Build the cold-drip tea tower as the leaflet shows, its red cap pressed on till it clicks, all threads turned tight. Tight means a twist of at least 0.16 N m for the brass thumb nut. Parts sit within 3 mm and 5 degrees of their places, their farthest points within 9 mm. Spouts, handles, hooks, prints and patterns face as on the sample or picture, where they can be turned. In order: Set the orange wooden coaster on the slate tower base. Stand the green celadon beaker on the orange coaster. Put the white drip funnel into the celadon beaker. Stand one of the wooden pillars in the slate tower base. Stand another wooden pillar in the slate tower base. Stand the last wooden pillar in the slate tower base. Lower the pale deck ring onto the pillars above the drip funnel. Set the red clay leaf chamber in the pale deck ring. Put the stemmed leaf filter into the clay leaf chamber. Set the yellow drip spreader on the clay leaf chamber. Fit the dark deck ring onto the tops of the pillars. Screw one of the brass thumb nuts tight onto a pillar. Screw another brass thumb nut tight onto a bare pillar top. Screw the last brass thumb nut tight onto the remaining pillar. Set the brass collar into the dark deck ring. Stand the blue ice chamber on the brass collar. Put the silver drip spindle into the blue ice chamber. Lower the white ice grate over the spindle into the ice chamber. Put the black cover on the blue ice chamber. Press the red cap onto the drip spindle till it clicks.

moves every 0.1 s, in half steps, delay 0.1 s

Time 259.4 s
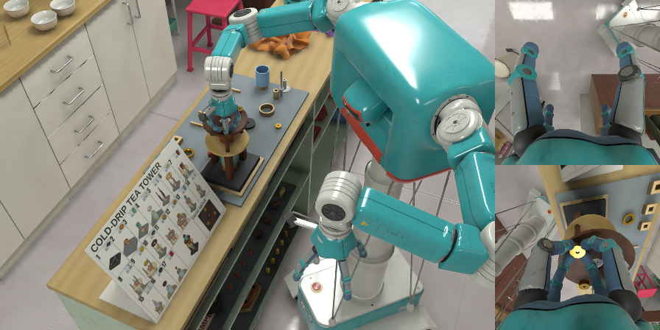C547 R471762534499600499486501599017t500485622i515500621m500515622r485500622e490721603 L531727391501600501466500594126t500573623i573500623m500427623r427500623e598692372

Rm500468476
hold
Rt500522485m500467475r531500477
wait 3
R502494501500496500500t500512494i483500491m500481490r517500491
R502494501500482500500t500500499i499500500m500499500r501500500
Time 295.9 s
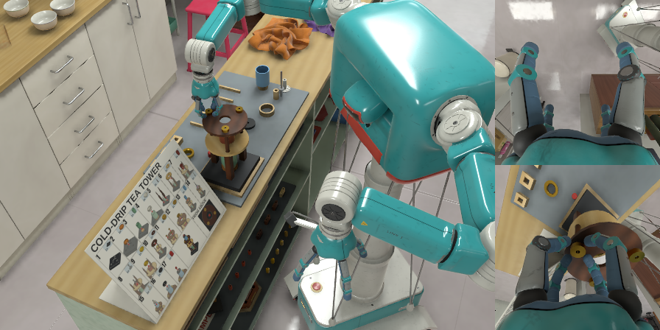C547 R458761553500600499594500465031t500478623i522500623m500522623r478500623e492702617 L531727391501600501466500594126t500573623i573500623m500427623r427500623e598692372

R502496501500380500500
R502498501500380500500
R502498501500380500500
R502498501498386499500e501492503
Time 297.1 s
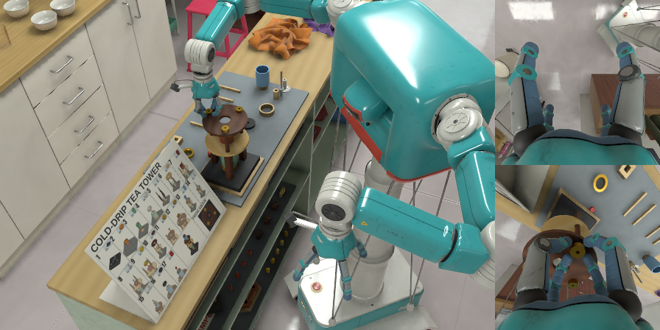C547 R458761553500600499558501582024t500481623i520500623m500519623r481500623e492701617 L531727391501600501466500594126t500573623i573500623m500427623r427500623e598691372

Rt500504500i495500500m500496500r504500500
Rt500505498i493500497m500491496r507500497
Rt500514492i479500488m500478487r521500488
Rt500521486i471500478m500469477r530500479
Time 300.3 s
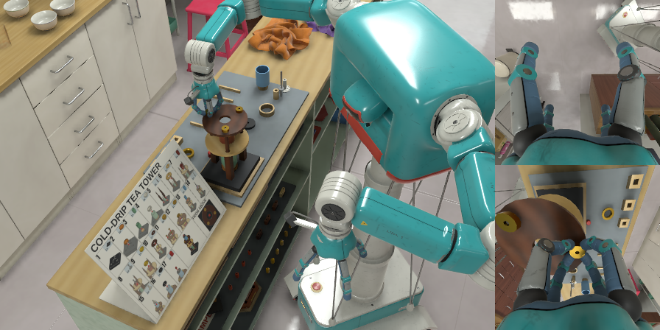C547 R458762553500600499493501600017t500485622i515500622m500515622r485500622e492707617 L531727391501600501466500594126t500573623i573500623m500427623r427500623e598692372

hold
hold
hold
hold
hold
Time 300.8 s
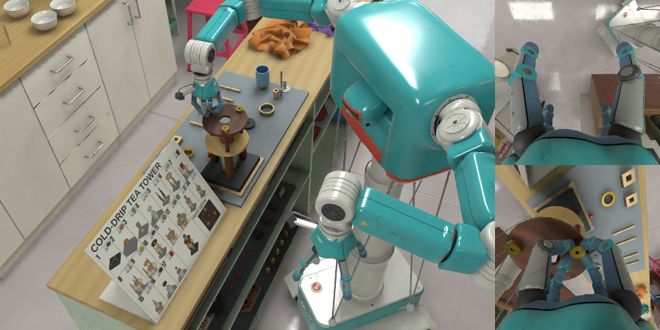C547 R458762553500600499514501599017t500485622i515500622m500515622r485500622e492707617 L531727391501600501466500594126t500573623i573500623m500427623r427500623e598692372

hold
R504494502
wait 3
R502494501499494502500t500511494i485500492m500483491r516500492
R502494501499478502500t500501500i499500500m500499500r501500500
R502494501500440500500t500498500i501500500m500501500r499500500
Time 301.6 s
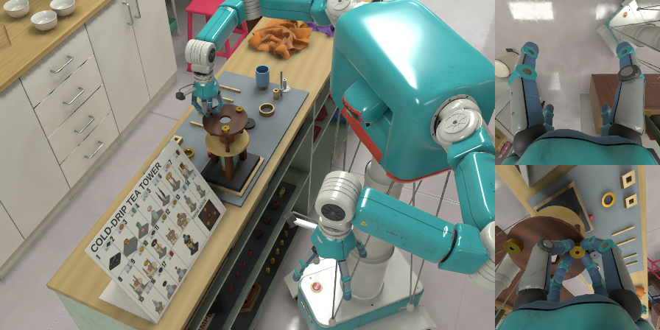C547 R458762553499600499510501599018t500485622i515500622m500515622r484500622e493707618 L531727391501600501466500594126t500573623i573500623m500427623r427500623e598692372

R502494501500402500500t500498500i502500500m500502500r498500500
R503496499500384500500t500497499i502500499m500503499r497500499
R503496499500380500500i502500499e498488499
R502496501500380500500t500499500
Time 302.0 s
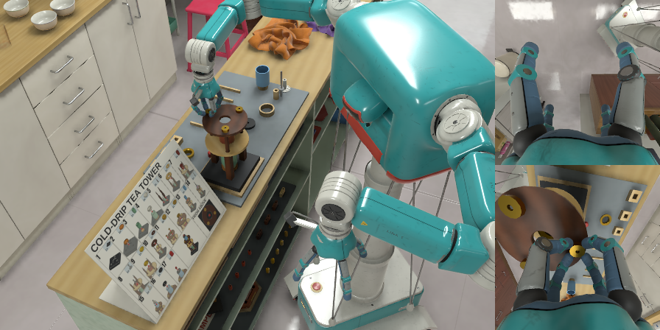C547 R458761553500600499443500582024t500481622i518500622m500519623r481500622e492706618 L531727391501600501466500594126t500573623i573500623m500427623r427500623e598692372

R501498503500380500500i502500500m500502500r499500500
R502498501500380500500t500498501i503500501m500502501r499500501
R502498501500380500500m500502501r498500501
R502498501500380500500t500497501m500502501r498500501
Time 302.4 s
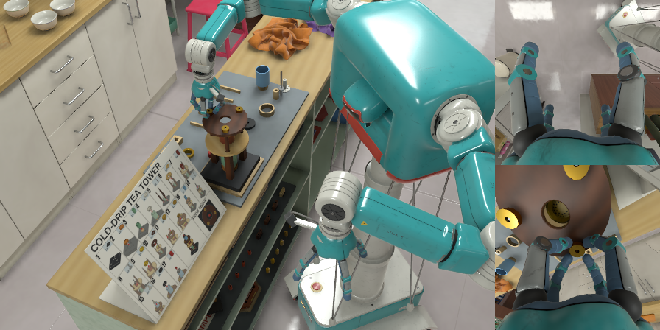C547 R458761553499600499400499509027t500480622i520500622m500521623r480500622e492705618 L531727391501600501466500594126t500573623i573500623m500427623r427500623e598692372

R502498501500380500500i502500501
R502496501500380500500
R502496501500380500500e498490499
R502498501500380500500
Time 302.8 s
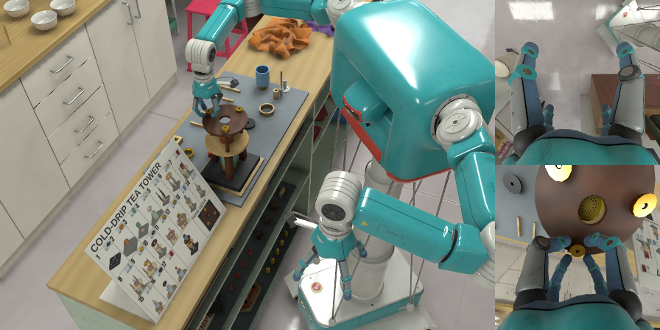C547 R458761554499600499430499429031t500478623i522500623m500522623r478500623e492704618 L531727391501600501466500594126t500573623i573500623m500427623r427500623e598692372

R503498499498380499500
R502496501498380499500
R500496500500380500500
R502498501499380502500
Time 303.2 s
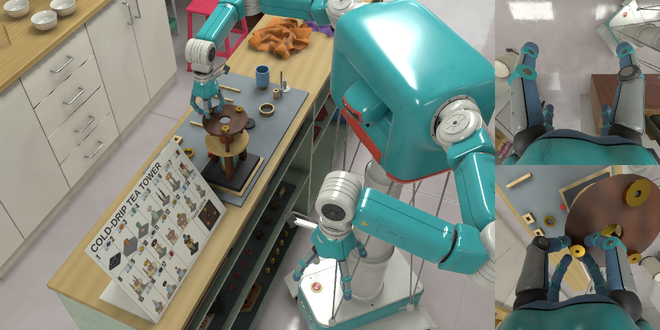C547 R458761554500600499510499401031t500478623i522500623m500522623r478500623e492703618 L531727391501600501466500594126t500573623i573500623m500427623r427500623e598692372

R502498501499380502500e501492503
R502498501500380500500
R500496500500380500500
R502498501500380500500
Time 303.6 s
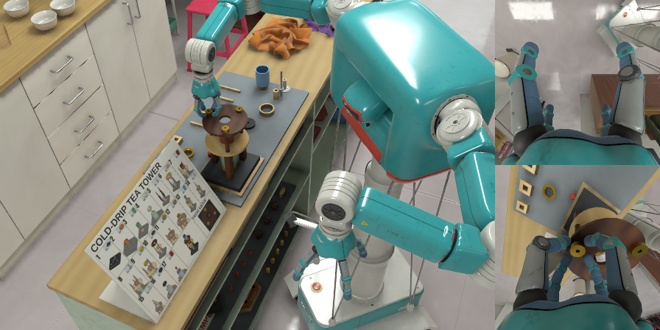C547 R458761553500600499583499445031t500478623i522500623m500522623r478500623e492702618 L531727391501600501466500594126t500573623i573500623m500427623r427500623e598692372

R502496501500380500500
R502496501500380500500
R502498501499380502500e501492503
R502498501499380502500
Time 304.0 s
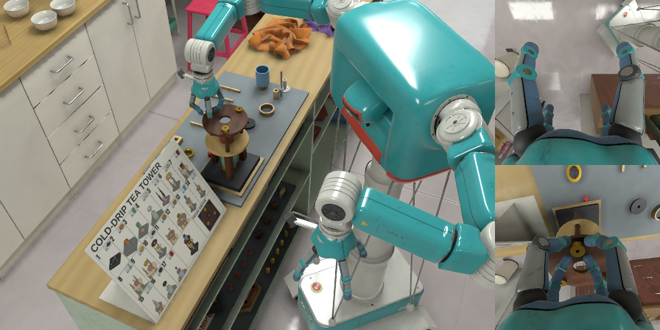C547 R458761553500600499596500529031t500478623i522500623m500522623r478500623e492702617 L531727391501600501466500594126t500573623i573500623m500427623r427500623e598692372

R502498501500386500500
R502498501500428500500
R502496501500474500500
R502496501500496500500
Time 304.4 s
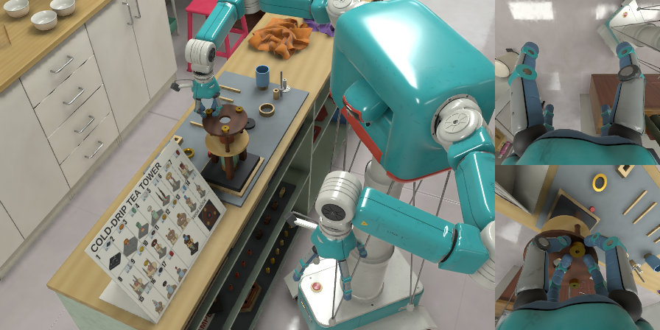C547 R458761553500600499559501581031t500478623i522500623m500522623r478500623e492701617 L531727391501600501466500594126t500573623i573500623m500427623r427500623e598692372

hold
Rt500504500i496500500m500496500r503500500
Rt500505500i495500500m500495500r504500500
Rt500505500i495500500m500495500
Rt500505500i494500500m500495500r504500500
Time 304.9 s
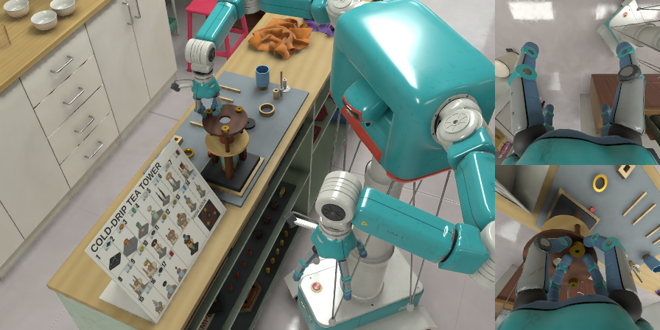C547 R458761553500600499558501581026t500481623i520500623m500520623r480500623e492701617 L531727391501600501466500594126t500573623i573500623m500427623r427500623e598692372

Rm500496500r504500500
Rt500506497i491500496m500491496r508500497
Rt500513492i481500488m500480488r518500489
Rt500516490i477500485m500476484r522500486
